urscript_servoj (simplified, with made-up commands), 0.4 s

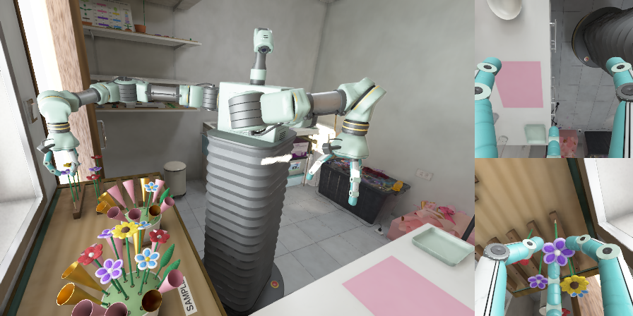R joints 95 52 -106 65 -112 96 -114, 568 -463 212, 0 -1 -100, 11 -99 1, 35, tips 0 -24 146, 22 13 146, -23 13 146. L joints 94 -11 72 139 31 123 97, 254 400 325, 0 0 -100, 0 -100 0, 142, tips 0 82 147, 71 -41 147, -71 -41 147. Torso joints 452. Base. Camera 885 423 591, -81 -46 -36, -52 85 8
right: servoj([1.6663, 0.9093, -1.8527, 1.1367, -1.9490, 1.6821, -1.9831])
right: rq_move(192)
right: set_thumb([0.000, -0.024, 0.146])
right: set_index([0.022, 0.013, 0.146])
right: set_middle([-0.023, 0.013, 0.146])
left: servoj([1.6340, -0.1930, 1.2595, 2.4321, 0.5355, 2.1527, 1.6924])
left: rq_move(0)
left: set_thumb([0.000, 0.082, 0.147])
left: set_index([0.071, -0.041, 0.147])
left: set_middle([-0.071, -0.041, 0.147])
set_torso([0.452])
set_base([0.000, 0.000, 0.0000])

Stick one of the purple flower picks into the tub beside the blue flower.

right: servoj([1.8497, 0.7957, -1.9195, 1.1934, -1.9785, 1.9243, -1.9718])
right: rq_move(219)
right: set_thumb([0.000, -0.016, 0.143])
right: set_index([0.011, 0.007, 0.142])
right: set_middle([-0.012, 0.007, 0.142])
left: servoj([1.6335, -0.1924, 1.2602, 2.4308, 0.5360, 2.1534, 1.6929])
set_base([0.000, 0.000, 0.0001])
